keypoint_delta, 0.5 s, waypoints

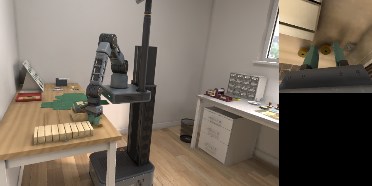R -243 441 1026, 0 100 0, -81 0 58, 39. Base. Camera 460, 2 23 97, 100 -8 0

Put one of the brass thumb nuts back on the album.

R500507501469499522532499476
